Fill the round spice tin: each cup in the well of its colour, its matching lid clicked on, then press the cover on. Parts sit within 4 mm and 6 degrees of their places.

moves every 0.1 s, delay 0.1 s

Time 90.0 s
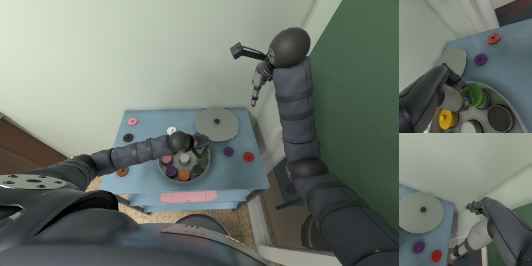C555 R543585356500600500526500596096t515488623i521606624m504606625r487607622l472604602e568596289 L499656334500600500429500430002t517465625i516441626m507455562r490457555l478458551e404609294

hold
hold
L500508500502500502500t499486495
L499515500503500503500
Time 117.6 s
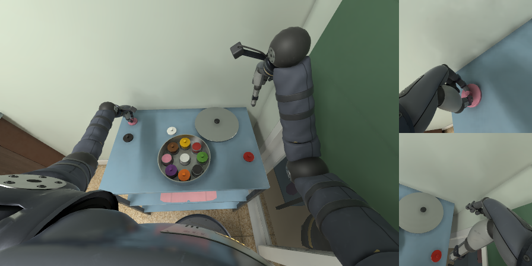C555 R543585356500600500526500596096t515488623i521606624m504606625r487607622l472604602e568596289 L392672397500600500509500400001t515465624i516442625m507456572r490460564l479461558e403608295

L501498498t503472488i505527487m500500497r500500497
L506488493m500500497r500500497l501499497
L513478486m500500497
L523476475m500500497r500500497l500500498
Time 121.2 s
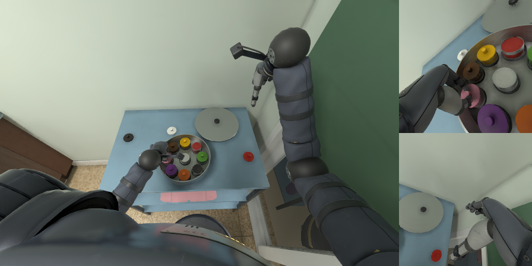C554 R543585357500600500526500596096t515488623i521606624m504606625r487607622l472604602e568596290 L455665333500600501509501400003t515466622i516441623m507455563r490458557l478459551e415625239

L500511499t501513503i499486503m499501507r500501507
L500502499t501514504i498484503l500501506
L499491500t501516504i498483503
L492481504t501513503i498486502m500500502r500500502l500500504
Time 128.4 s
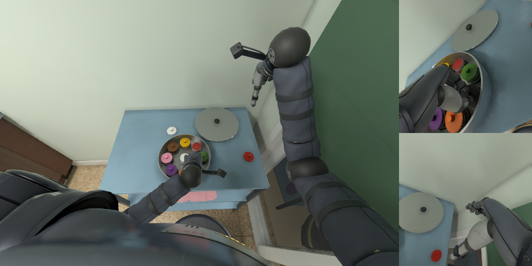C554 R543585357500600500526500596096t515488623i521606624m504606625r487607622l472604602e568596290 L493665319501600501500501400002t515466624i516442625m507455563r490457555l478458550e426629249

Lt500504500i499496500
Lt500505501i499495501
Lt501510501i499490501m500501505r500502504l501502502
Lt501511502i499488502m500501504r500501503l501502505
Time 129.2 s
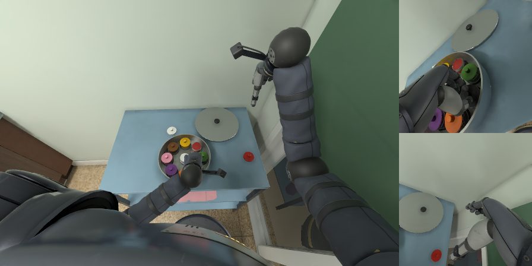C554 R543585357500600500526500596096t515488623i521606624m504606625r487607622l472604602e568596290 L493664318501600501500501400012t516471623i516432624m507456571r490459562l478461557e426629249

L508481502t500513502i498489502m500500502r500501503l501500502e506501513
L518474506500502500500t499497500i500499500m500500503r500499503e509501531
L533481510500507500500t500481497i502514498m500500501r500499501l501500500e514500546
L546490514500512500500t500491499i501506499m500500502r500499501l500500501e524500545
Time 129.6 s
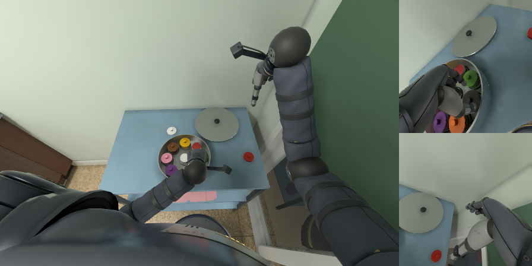C554 R543585357500600500526500596096t515488623i521606624m504606625r487607622l472604602e568596290 L501656320500600500496500400020t515476625i515426625m507457573r490460565l479461559e430630260

L553497517500514500500t500495500i500505500e533499537
L555501517500515500500i499502501e536497529
L555504516500515500500e536494526
L554505515500515499500i500505500e536492525
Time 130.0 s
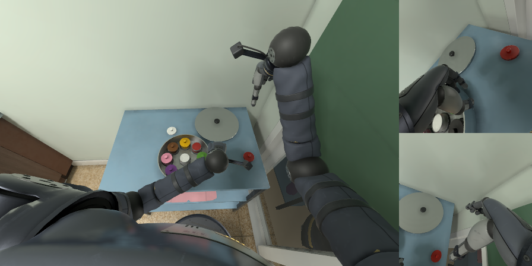C555 R543585356500600500526500596096t515488623i521606624m504606625r487607622l472604602e567596289 L523657327499600500475500403012t515471625i515432626m507457574r490460566l479461560e445629273

L554506516500515499500t500491498i501509498m500500499l500500499
L554506516500515499500t500499500i500502500m499500500e533486530
L555507516500515499500t500501500e529478541
L552509516500514499500e527472545
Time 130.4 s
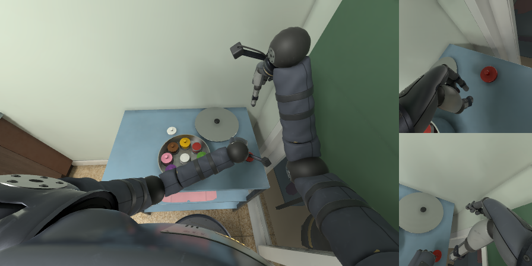C555 R543585356500600500526500596096t515488623i521606624m504606625r487607622l472604602e568596289 L546659334499600500454500411007t515469624i515437625m506457574r490460566l478461559e459622287

L541511513500512499500i500499500l500500501e523473538
L529512509500509499500e516478528
L515508504500505499500e509488515
L505503501
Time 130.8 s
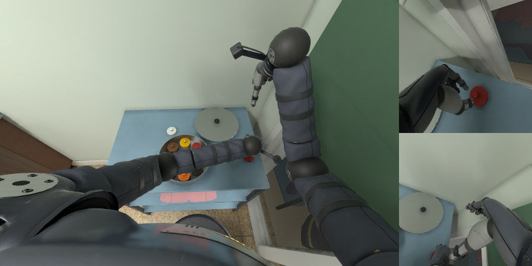C555 R543585356500600500526500596096t515488623i521606624m504606625r487607622l472604602e567596289 L559663339499600500443500418010t515471625i515436625m506457574r490460566l478461560e466613299

hold
hold
L500508500e498498503
L500516500e499496506
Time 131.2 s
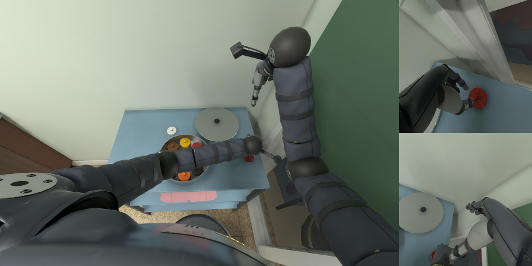C554 R543585356500600500526500596096t515488623i521606624m504606625r487607622l472604602e568596289 L560665339500600500443500418010t515471625i515436625m506457574r490460566l478461560e467612300

L499519500e499494508
L500517500t500495500i500504500e500494507
L500511500t500494500i500505500e500495506
L500505499i500505500e500496505
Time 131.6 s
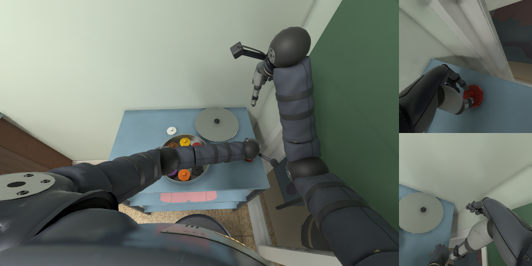C555 R543585356500600500526500596096t515488623i521606624m504606625r487607622l472604602e568596289 L559671339500600500443500418005t515467625i515439626m506457574r490460566l478461560e467610303

Lt500495500i501505500
L500501500t500494498i501506498l501500499
Lt502482493i503517493m500500497r500500498l501500497
Lt503472487i505527487r500500497
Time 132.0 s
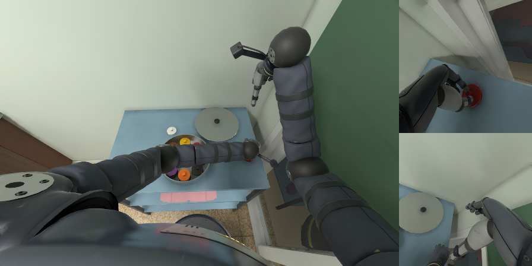C554 R543585357500600500526500596096t515488623i521606624m504606625r487607622l472604602e568596289 L559672339500600500443500418001t515465624i516441625m506456574r490460565l479461559e467610304

Lt504470486i505528486m501500497
Li506528486m501500497r500500497l501500497
L498498500m500500497r500500497
L488490502500499500500m500500497
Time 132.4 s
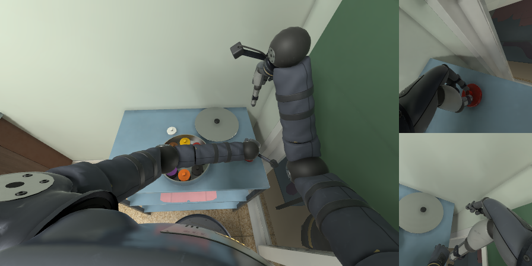C555 R543585356500600500526500596096t515488623i521606624m504606625r487607622l472604602e568596289 L559672339500600500443500418000t515464624i516442625m507456570r491460561l479461555e466610304

L476481504500496500500m500500497r500500497l500500498
L462478507500492500500
L452480508499488500500m500500497r499499497l500500498e458503507
L446483508499486500500e456502504
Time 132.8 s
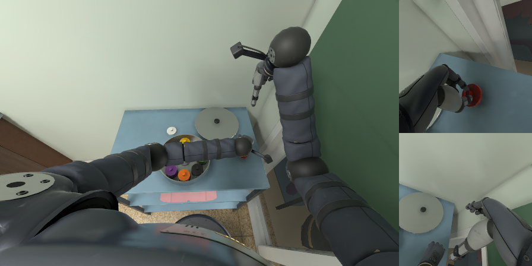C555 R543585356500600500526500596096t515488623i521606624m504606625r487607622l472604602e568596289 L545663341500600500452500412000t515464624i516442625m507456567r490460558l479461553e453611306

L446485509500486500500m500500497l500499499e457502501
L446486509500486500500e458501499
L446486509500485500500m500499498r500499499l500499499e459499498
L445486509500485501500e461497497
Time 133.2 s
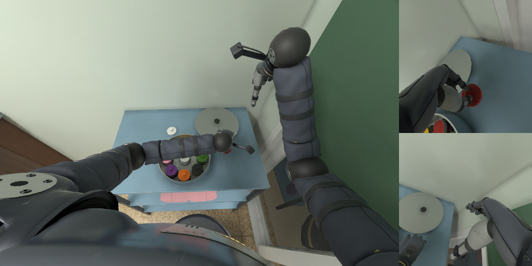C555 R543585356500600500526500596096t515488623i521606624m504606625r487607622l472604602e568596289 L522657345501600500471501404000t515464624i516442625m507456564r490459557l478460552e434611306

L445488509499485501500e461496495
L445490509499486500500r500499499l500499499e461495494
L448494509500486500500e463494492
L458503507500488501500e473496492
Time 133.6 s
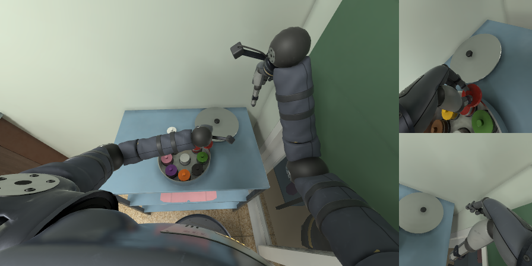C555 R543585356500600500526500596096t515488623i521606624m504606625r487607622l472604602e568596289 L499653348501600500492500400001t515464624i516442625m507455563r490458556l478459551e418609303

L472510504500492501500
L486508502500496501500
L496503501
hold
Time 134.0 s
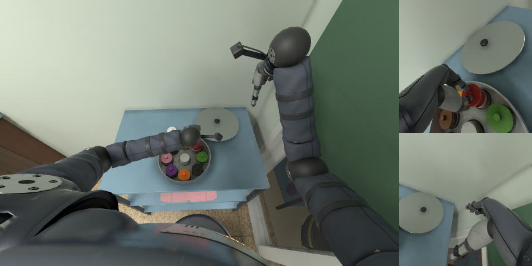C555 R543585356500600500526500596096t515488623i521606624m504606625r487607622l472604602e568596289 L491655349500600500500500400001t515464624i516442625m507455563r490458556l478459551e413609301

hold
L500508499
L500516499
L500519498
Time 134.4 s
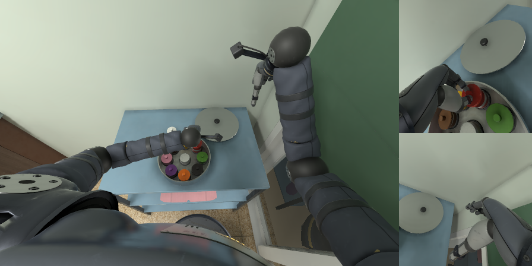C555 R543585356500600500526500596096t515488623i521606624m504606625r487607622l472604602e568596289 L491659349500600500500500400001t515464624i516442625m507455563r490458556l478459551e413610300

L500516499
L501514499
L500512500t503478491i504522490r500499500
L500512500t501492498i501508498r500499500
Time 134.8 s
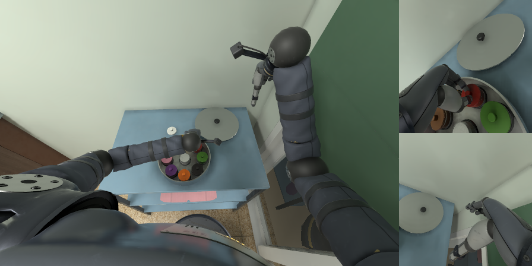C554 R543585357500600500526500596096t515488623i521606624m504606625r487607622l472604602e568596290 L491664349500600501500501400001t515464624i516442625m507455563r490458556l478459551e414611299

L499516499t500501500i499499500r500501500
L500516499t501502500i499497500r500501500
Lt501503500i499496500
L498516500t502505500i500495500
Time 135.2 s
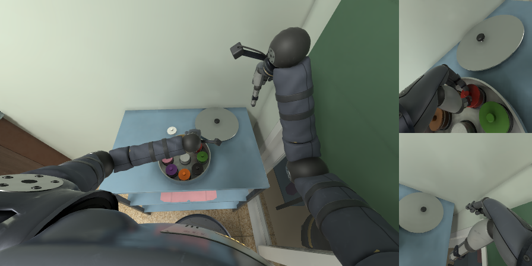C554 R543585357500600500526500596096t515488623i521606624m504606625r487607622l472604602e568596291 L492665350501600502500502400002t513465623i516441624m507455563r490458556l478459551e414612299

Lt502510501i499490501m500502503r500500503l500500503
Lt503512502i499488501m500502505r500501504l500501503
L499513499t503513503i499486502m500501508r500501507l501502506
L499502499t503514504i498484503l500501503e499498502
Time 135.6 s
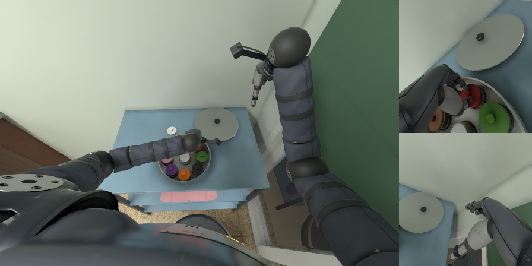C554 R543585357500600500526500596096t515488623i521606624m504606625r487607622l472604602e568596290 L492665350501600501500501400004t513467622i516438623m507457568r490459560l478460554e414612299

L498491500t504516504i498484503m500500504r500501504l500500502e497495504
L495482504t502513503i498488502m499500502r500500502l500500502e494493505
L490476508t499500500i500502500m499500503r500500502e491490506
L479481516t499494499i501508499r500500502e483486506
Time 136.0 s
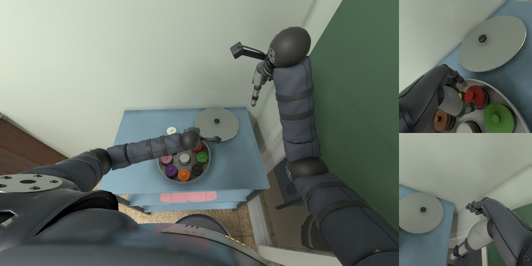C555 R543585356500600500526500596096t515488623i521606624m504606625r487607622l472604602e567596289 L489658350500600500500500400027t517482626i514423626m506457573r490459565l478460558e412609300

L468489525t499489498l501501502e477483504
L463497531t499492499i500507499e475483502
L462503532i500505500e477484500
L462506532i500504500e480485499
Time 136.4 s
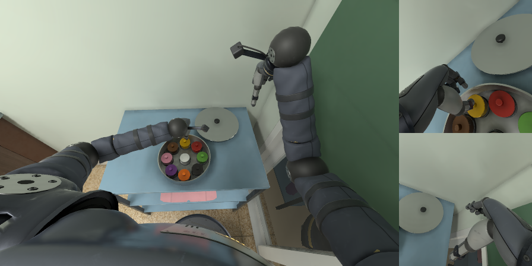C555 R543585356500600500526500596096t515488623i521606624m504606625r487607622l472604602e568596289 L475656362500600500500500400012t515472624i515432625m506457574r490460566l479461559e402602301

L463507531t500501500i500501500e483486499
L464509530t501492498i501507498m500499499r500500499l500499499e487488500
L465511528t500499500i500502500m500499500r499500500l500499500
L472512523t501493498i501508498m500500499r500500499l500500499
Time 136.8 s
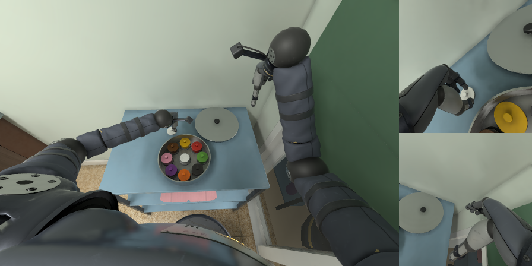C554 R543585357500600500526500596096t515488623i521606624m504606625r487607622l472604602e568596289 L459660375500600500500500400006t516468623i516437624m506456573r490460566l479461559e396597301

L482512516t501486496i502514496m500500497r500500497l500500498
L491507508t500499500i500501500m500500501r501500500l500500501
Lt500495499i500504499m500500499r500500499l500500499
Lt499511503i498490503m500500502r500500502l500500502
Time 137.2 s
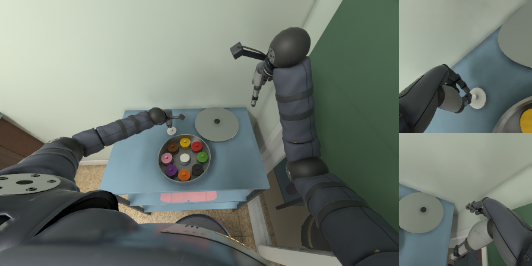C555 R543585356500600500526500596096t515488623i521606624m504606625r487607622l472604602e568596289 L454664380500600500500500400000t516462622i516443623m506456573r491460565l479461559e396597301

Lm500500501
hold
hold
L500509499
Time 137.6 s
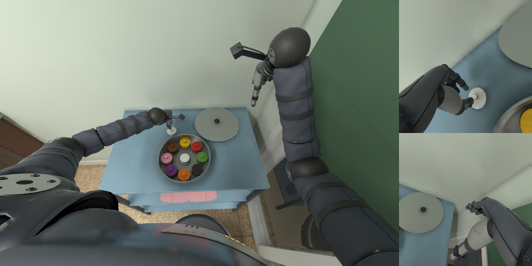C555 R543585356500600500526500596096t515488623i521606624m504606625r487607622l472604602e568596289 L454664379500600500500500400009t515470624i515436625m506456574r490460566l478461560e396597301

L500517499
L500519500
L501516500t500495500i500504500
L500512500t500494500
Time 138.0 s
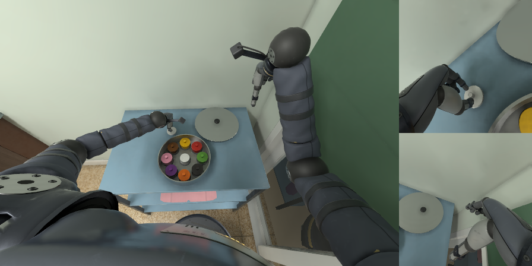C555 R543585356500600500526500596096t515488623i521606624m504606625r487607622l472604602e568596289 L454670379500600500500500400008t515470624i515437625m506456574r490460566l478461560e398599300

L500506500i501505500
Lt500495500i501505500
Lt500495498i501506498
L500501499t502483494i503516494m500500498r500500498l501500498
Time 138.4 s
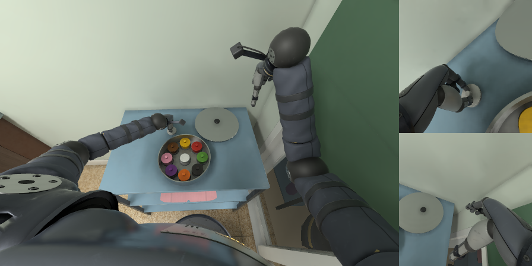C554 R543585357500600500526500596096t515488623i521606624m504606625r487607622l472604602e568596289 L454672380500600500500500400002t515466625i516440626m506456574r490460566l478461560e399600300

Lt503473488i504526488m500500497r500500497
L500500500t504470486i505528486m500500497l501500497
Li504528486m500500497r500500497l501500497
L500497500m500500497r500500497
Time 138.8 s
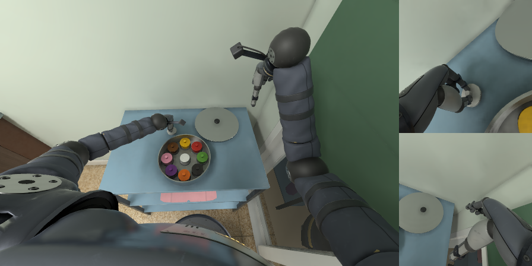C555 R543585356500600500526500596096t515488623i521606624m504606625r487607622l472604602e568596289 L454672379500600500500500400000t514464624i516442625m506456571r490460563l479461557e399600300

L501484499m500500497l500500498
L503469496m500500497r500500497l500500498
L508461484e485486501
L513462471m500500497r500500497l500499498
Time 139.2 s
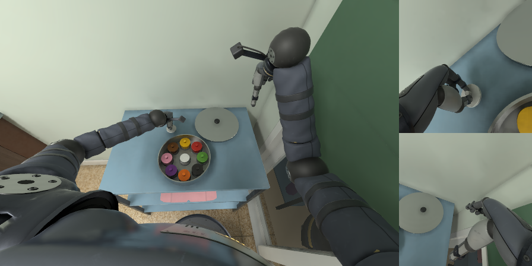C555 R543585356500600500526500596096t515488623i521606624m504606625r487607622l472604602e568596289 L456661377500600501500501400000t514464624i516442625m506456567r491460559l479461554e395596300

L519472459
L523485452t505471487m500500497r499499498l500499498
L525496448
L525502448
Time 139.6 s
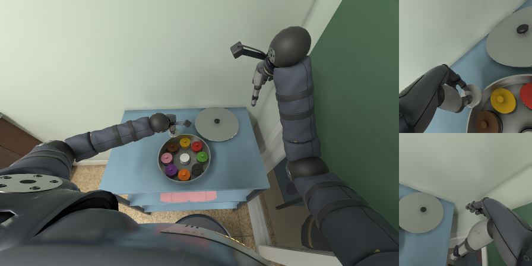C555 R543585356500600500526500596096t515488623i521606624m504606625r487607622l472604602e568596289 L465653358500600501500501400000t514464624i516442625m506456564r490459557l479460552e392597296

L525504448m500499498r500499499l500499499e507515490
L524505450e510516490
L520504459e510515491
L515503469t506471487r500498499e509512493
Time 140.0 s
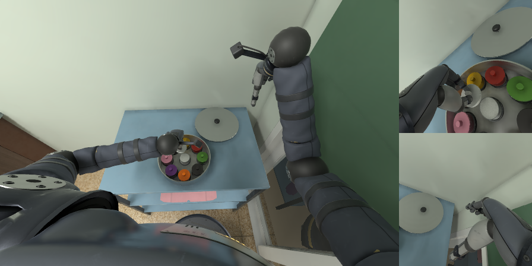C554 R543585356500600500526500596096t515488623i521606624m504606625r487607622l472604602e568596289 L474655337500600501500501400001t515464624i516442625m506455562r490459556l478459551e395604292

L508502483499499500500
hold
hold
hold
